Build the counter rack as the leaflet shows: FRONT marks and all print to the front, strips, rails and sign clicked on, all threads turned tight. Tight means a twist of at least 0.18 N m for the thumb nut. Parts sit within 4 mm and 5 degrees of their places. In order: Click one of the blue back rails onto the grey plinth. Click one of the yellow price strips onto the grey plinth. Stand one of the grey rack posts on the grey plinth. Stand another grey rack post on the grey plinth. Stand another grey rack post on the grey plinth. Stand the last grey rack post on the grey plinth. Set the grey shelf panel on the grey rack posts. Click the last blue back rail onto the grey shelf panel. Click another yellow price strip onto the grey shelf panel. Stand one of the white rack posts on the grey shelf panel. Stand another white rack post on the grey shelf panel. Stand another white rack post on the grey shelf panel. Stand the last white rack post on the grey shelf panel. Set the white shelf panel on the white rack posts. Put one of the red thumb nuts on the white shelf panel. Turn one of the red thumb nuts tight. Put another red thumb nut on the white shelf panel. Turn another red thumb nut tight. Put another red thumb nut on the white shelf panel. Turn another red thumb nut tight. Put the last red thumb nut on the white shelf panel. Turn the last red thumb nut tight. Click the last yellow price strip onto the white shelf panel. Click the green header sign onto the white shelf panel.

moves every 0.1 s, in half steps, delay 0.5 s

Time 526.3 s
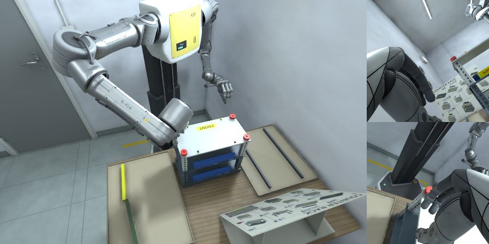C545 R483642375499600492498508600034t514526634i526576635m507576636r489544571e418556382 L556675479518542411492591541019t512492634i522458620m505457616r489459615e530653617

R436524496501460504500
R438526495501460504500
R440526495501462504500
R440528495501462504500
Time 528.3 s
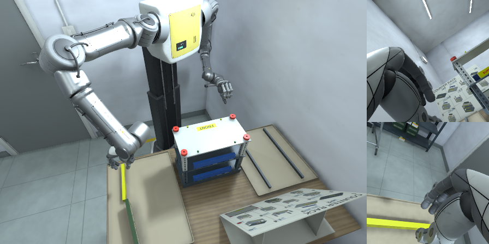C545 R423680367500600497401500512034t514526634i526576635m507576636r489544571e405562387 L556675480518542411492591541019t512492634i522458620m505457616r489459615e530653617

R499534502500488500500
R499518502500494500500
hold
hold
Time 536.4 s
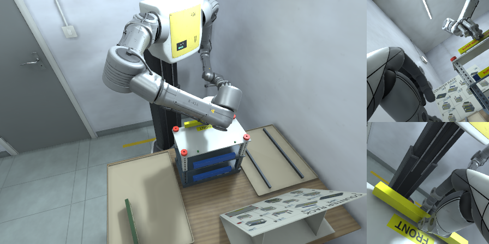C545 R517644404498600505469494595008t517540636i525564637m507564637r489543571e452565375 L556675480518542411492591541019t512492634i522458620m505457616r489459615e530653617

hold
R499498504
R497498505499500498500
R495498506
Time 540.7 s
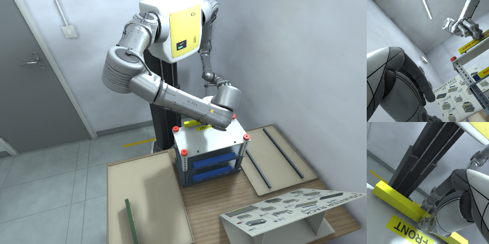C545 R517644405499600506469494595008t517540635i525564637m507564637r489543571e452566375 L556675480518542411492591541019t512492634i522458620m505457616r489459615e530653617

hold
R501498502
R501496502
R498496501502500501500
hold
R498498501
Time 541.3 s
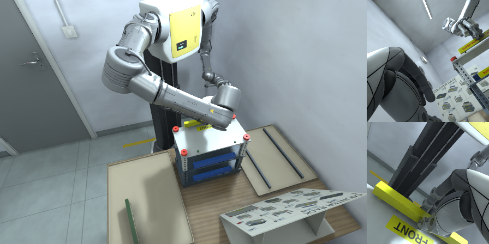C545 R517644405499600506469494595008t517540635i525565637m507564637r489543571e451566375 L556675480518542411492591541019t512492634i522458620m505457616r489459615e530653617

R500500500
R501500502
R501500504
R502498506
R500498506
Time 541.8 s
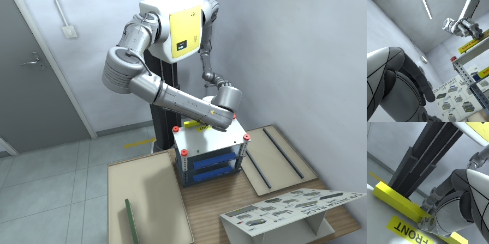C545 R517644405498600507469493595008t517540635i525565637m507564637r489543571e452566375 L556675480518542411492591541019t512492634i522458620m505457616r489459615e530653617

R497500505
R495500504
R494500502
R496500499
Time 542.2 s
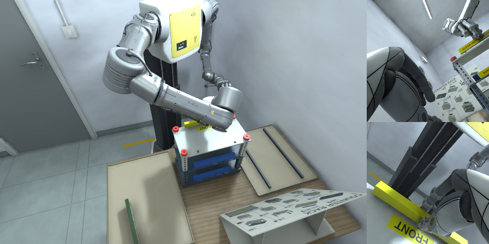C545 R517644405498600507469492595008t517540635i525565637m507564637r489543571e452566375 L556675480518542411492591541019t512492634i522458620m505457616r489459615e530653617

R497500497
R499502498
R502500501
R505500503
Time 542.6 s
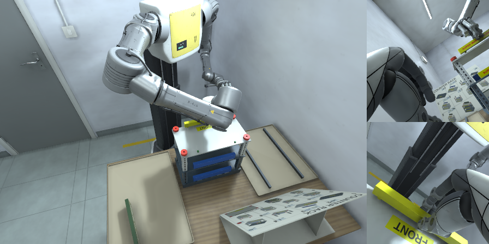C545 R517644405498600507469493595008t517540635i525565637m507564637r489543571e452566375 L556675480518542411492591541019t512492634i522458620m505457616r489459615e530653617

R501498504
R499500504
R499506504
R501510504
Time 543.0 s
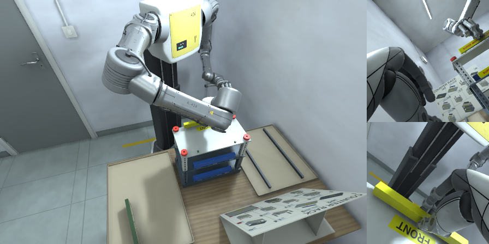C545 R517645404498600507469492595008t517540635i525565637m507564637r489543571e451566375 L556675480518542411492591541019t512492634i522458620m505457616r489459615e530653617

R501510504
R499498502
hold
hold
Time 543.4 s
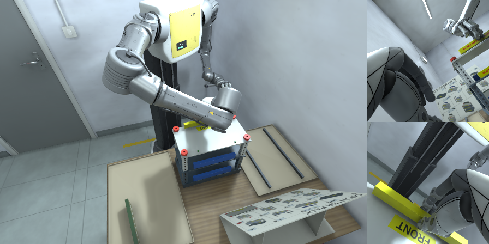C545 R517645404498600507469493595008t517540635i525565637m507564637r489543571e452566375 L556675480518542411492591541019t512492634i522458620m505457616r489459615e530653617

hold
hold
hold
R501500504t501504499i498487496m500490496
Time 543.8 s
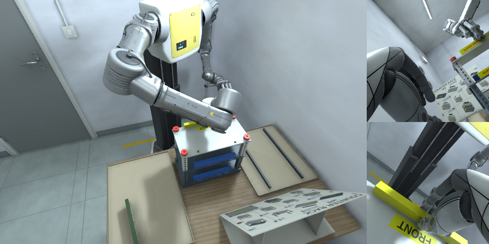C545 R517646404498600507469492595008t517540635i525565637m507564637r489543571e452567375 L556675480518542411492591541019t512492634i522458620m505457616r489459615e530653617

R501504504t503524491i498484494m499487493r500500498
R501510502t506544477i496474489m498478488r500500497
R501516502t510558461i493468484m498472483r500500497
R501520502t510558461r500500497
R500524500t509556462i496467483m495472483r500500497
R500528500t509556462r500500497
R500528500t509556462i493468483r500500497
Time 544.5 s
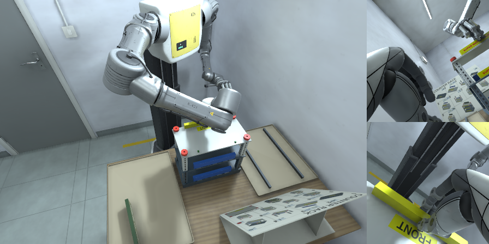C545 R517646405498600507469492595008t516539636i526563637m507563636r489543570e452567375 L556675480518542411492591541019t512492634i522458620m505457616r489459615e530653617

Rt509556462r500501497
R501520502t509556462r500501497
R501512502t509556463r500501497
R501504502t509556463r500501498
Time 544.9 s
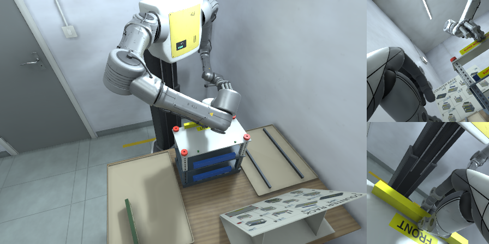C545 R517647405498600507470493595007t517540635i526563637m507563636r489543566e452568375 L556675480518542411492591541019t512492634i522458620m505457616r489459615e530653617

R501498502t509556462
Rt509556462r500502499
Rt509556462m497471482
Rt509556462
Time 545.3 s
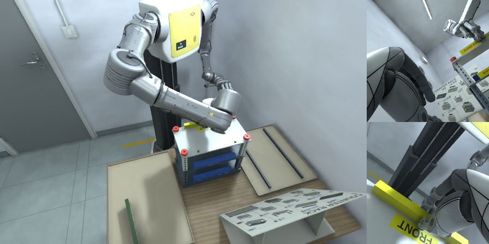C545 R517647405498600507470492595007t517540635i526563637m507563636r489544562e452568375 L556675480518542411492591541019t512492634i522458620m505457616r489459615e530653617

Rt509556462
Rt505538481i498487495m499490494
Rt499499498i500509501m500513500
Rt497481497i500511500m499511498
R499498504t497482497i500510499m498512498
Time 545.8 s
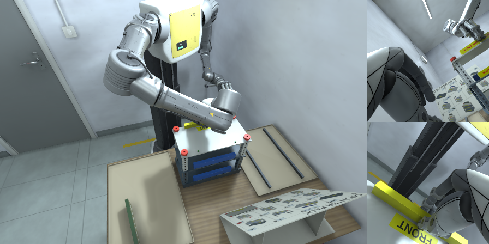C545 R517646405498600507470492595007t517540635i526563637m508563636r489547560e452568375 L556675480518542411492591541019t512492634i522458620m505457616r489459615e530653617

Rt497478498i500503499m500503500
Rt499497501i499497499m500497501
Rt501505502m500494501
Rt501510502
hold
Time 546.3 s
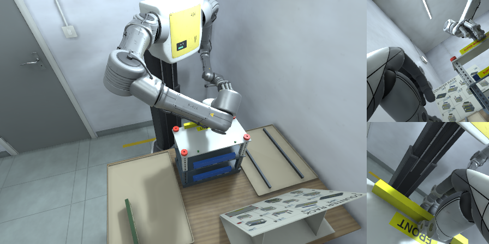C545 R517647404498600507470492595025t516532633i526572637m507573635r489547560e452568375 L556675479518542411492591541019t512492634i522458620m505457616r489459615e530653617

hold
hold
Rt500501500
hold
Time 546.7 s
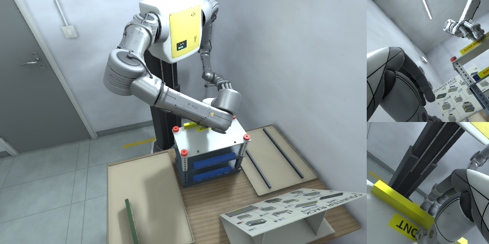C545 R517646405498600507469493595030t514525634i525571636m507572636r489547560e452567375 L556675480518542411492591541019t512492634i522458620m505457616r489459615e530653617

hold
hold
R499500502
R497500503
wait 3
R499480502t500501500i501499500m500499500r500497511
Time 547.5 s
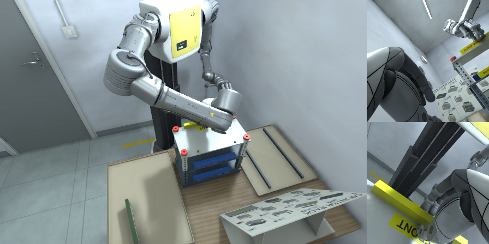C545 R517646405498600507469493595025t515530634i525571636m507571635r489547560e452567375 L556675480518542411492591541019t512492634i522458620m505457616r489459615e530653617

R496460501499498498500
R478448490498490494500r500497508
R455450476496482493500r500500503
R431468456495474491500r500500501
R416488443493468490500
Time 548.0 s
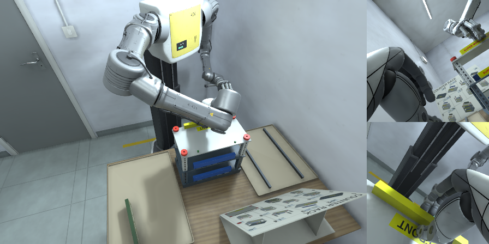C545 R517647405498600507469493595025t515530634i525571636m507571635r489547560e452568375 L556675480518542411492591541019t512492634i522458620m505457616r489459615e530653617

R410506437493466490500
R414514436491464492500e445482512
R418520435491464492500
R422524435490464495500
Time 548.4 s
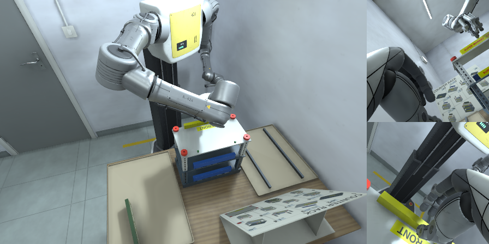C545 R513638402501600506463495593023t515531634i526570636m507570635r489543571e446562376 L556675480518542411492591541019t512492634i522458620m505457616r489459615e530653617

R427526436490464495500
R429530436491462497500
R433532435489462499500
R436534433489462499500
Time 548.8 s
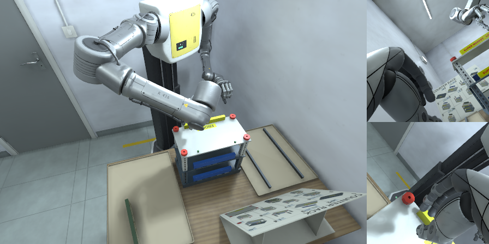C545 R495638389508600502442503581023t515531634i526570636m507570635r489543572e432558378 L556675479518542411492591541019t512492634i522458620m505457616r489459615e530653617

R438536433490462501500
R440538432490462503500e488502503
R444540431490462503500e494502502
R448540430492462502500
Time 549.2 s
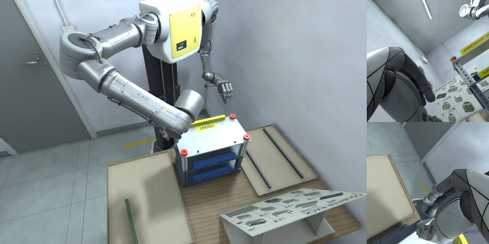C545 R480643375513599499423511563023t515531634i526570636m507570635r489543572e422557381 L556675480518542411492591541019t512492634i522458620m505457616r489459615e530653617

R447544428493462504500
R449546427493462506500
R452552429494462508500
R454554430494462508500
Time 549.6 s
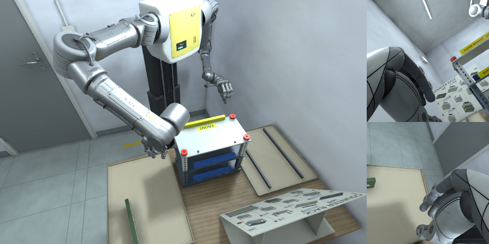C545 R467651360514599497409514539023t515531634i526570636m507570635r489543572e418557382 L556675479518542411492591541019t512492634i522458620m505457616r489459615e530653617

R456560430496462507500
R456564430497464509500
R459572433498464509500
R465576439498464509500
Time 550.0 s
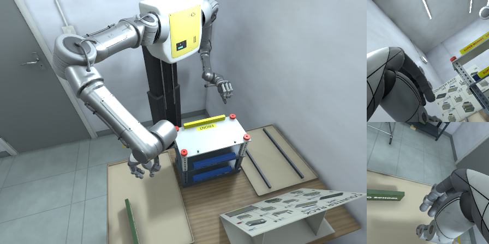C545 R456661344513599497402513513023t515531634i526570636m507570635r489543572e417560382 L556675480518542411492591541019t512492634i522458620m505457616r489459615e530653617

R474574454498470509500
R483568470498476509500
R492556486499482504500e531544493
R497542497499488502500
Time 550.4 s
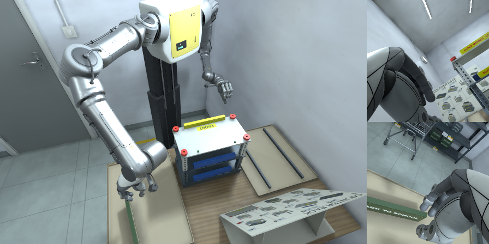C545 R446673329508600499401507486023t515531634i526570636m507570635r489543572e420567380 L556675480518542411492591541019t512492634i522458620m505457616r489459615e530653617

R502522499
R501506502498498501500
hold
hold
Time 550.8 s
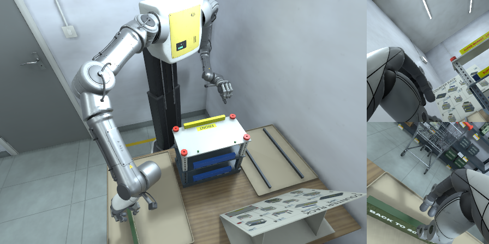C545 R440689319501600501406502465023t515531634i526570636m507570635r489543572e426578378 L556675479518542411492591541019t512492634i522458620m505457616r489459615e530653617

hold
hold
hold
hold
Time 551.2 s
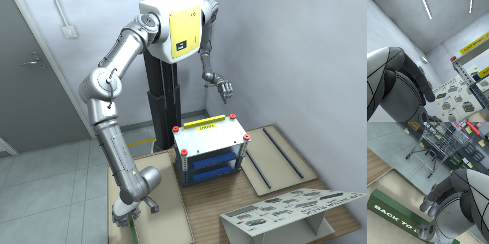C545 R440695318500600501408501460023t515531634i526570636m507570635r489543572e429582378 L556675480518542411492591541019t512492634i522458620m505457616r489459615e530653617

R501496504
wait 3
R498504501
R498512501
R499516502
R499516502
R499514502
R501512504
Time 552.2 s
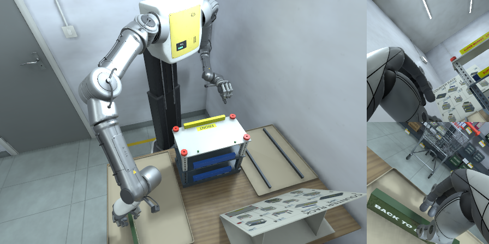C545 R440694318500600501408500460023t515531634i526570636m507570635r489543572e429582378 L556675479518542411492591541019t512492634i522458620m505457616r489459615e530653617

hold
hold
R499496502
hold
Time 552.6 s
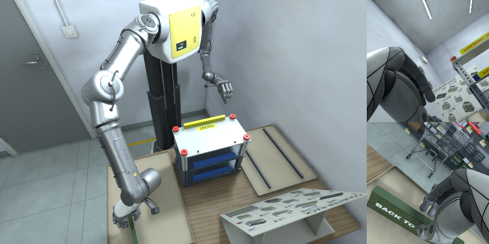C545 R440698317500600501408500460023t515531634i526570636m507570635r489543572e430585378 L556675479518542411492591541019t512492634i522458620m505457616r489459615e530653617

hold
hold
Rt502513499i499490499m500488498
hold
Ri499489498m499489498
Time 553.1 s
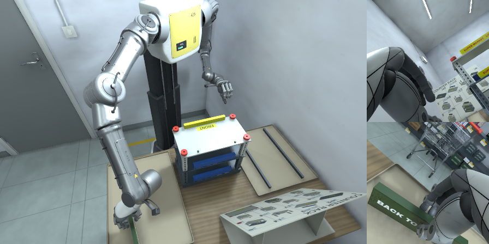C545 R440700317500600501408500460023t515531634i526570636m507570635r489543572e431586378 L556675480518542411492591541019t512492634i522458620m505457616r489459615e530653617

Rt502513498i498488497m499488497
Rt504520496i498488497m499487496
Rt505528493i498487497m499486495
Rt507534488i497485494m499484492
Rt508538485i496482492m499482490
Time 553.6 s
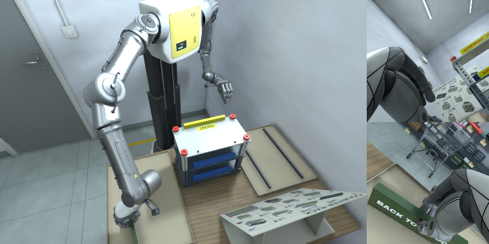C545 R440700317500600501408500460010t516537635i525563636m507563635r489543572e431586378 L556675479518542411492591541019t512492634i522458620m505457616r489459615e530653617

Rt507536486i497483493
hold
hold
R501488502
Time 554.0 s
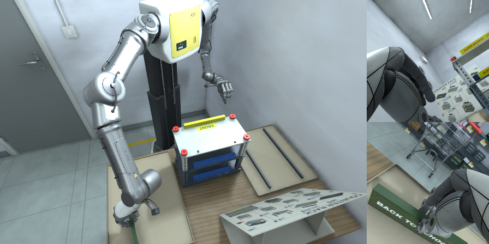C545 R440699317500600500408500460008t516537637i526561637m506561637r489543572e431586378 L556675480518542411492591541019t512492634i522458620m505457616r489459615e530653617

R501472504501496502500
R511450507500490506500
R525434515500482508500
R543418525502476512500
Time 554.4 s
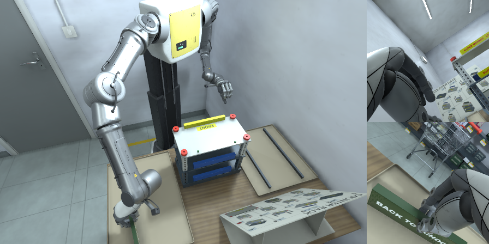C545 R440699317500600501408501460008t516537637i526561636m509561636r489543572e431586378 L556675480518542411492591541019t512492634i522458620m505457616r489459615e530653617

R557410531504470513500
R567410534506466513500
R569414536506464513500
R570418538506464513500
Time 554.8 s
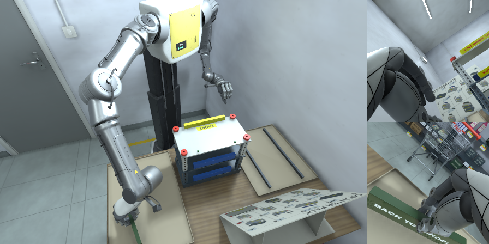C545 R441693318498600501410498456008t516536637i527560636m509561636r489543572e430582378 L556675479518542411492591541019t512492634i522458620m505457616r489459615e530653617

R570420540507462510500
R571422542509462508500
R571424542509462508500e507456504
R575426542510462505500e514456504
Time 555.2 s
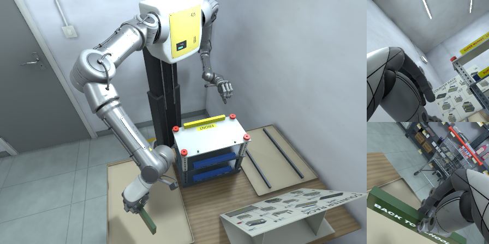C545 R453675324489599502423492437008t516536637i527560636m509561636r489543572e428568378 L556675480518542411492591541019t512492634i522458620m505457616r489459615e530653617

R576428544509464502500
R576430546510464499500
R577432548510462497500
R580436551509462495500
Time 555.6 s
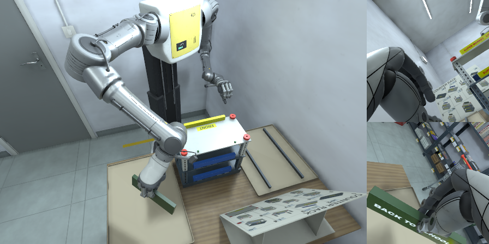C545 R467659332481598502444491418008t516536637i527560636m509561636r489543572e428558379 L556675479518542411492591541019t512492634i522458620m505457616r489459615e530653617

R581440555508464493500
R584446558508464491500
R585454560507466489500
R586462564507466488500
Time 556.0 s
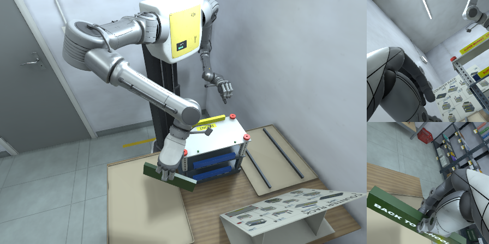C545 R483644341479598503469496405008t516536637i527560636m509561636r489543572e430550380 L556675479518542411492591541019t512492634i522458620m505457616r489459615e530653617

R585472567504468486500e529486498
R583484567504470486500e536490495
R575496563502474487500e540498494
R559510551502480487500e534506494
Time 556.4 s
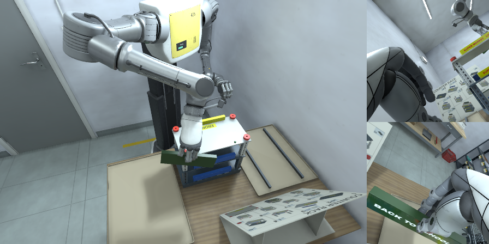C545 R501632352483599503495502400008t516536637i527560636m509561636r489543572e431544381 L556675479518542411492591541019t512492634i522458620m505457616r489459615e530653617

R541518540501484489500
R521520523500490494500
R508520512501494496500
R501512504
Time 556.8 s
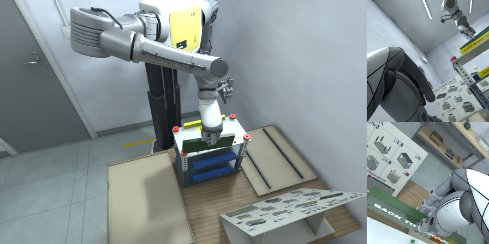C545 R519628365491600503518504402008t516536637i527560636m509561636r489543572e437542381 L556675480518542411492591541019t512492634i522458620m505457616r489459615e530653617

hold
R499498502
hold
R499498502
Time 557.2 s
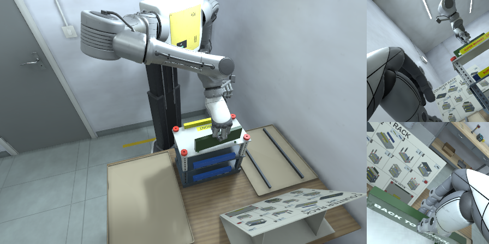C545 R527632372497600503529503404008t516536637i527560636m509561636r489543572e443543379 L556675480518542411492591541019t512492634i522458620m505457616r489459615e530653617

R498498501502504499500
R497500497502508501500
R494500495502510501500
R495500497502508501500
R498498499502506499500
hold
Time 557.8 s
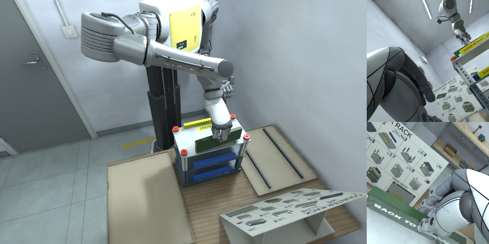C545 R527633372498600503529504404008t516536637i527560636m509561636r489543572e443544379 L556675480518542411492591541019t512492634i522458620m505457616r489459615e530653617

hold
hold
hold
R499500504
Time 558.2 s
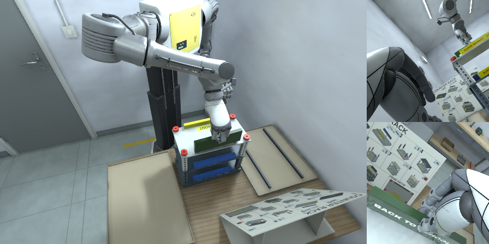C545 R526634371497600505523506403008t516536637i527560636m509561636r489543572e443545379 L556675480518542411492591541019t512492634i522458620m505457616r489459615e530653617

R499502504501498502500
hold
R501502502
R499504502
R499508502
R499508502
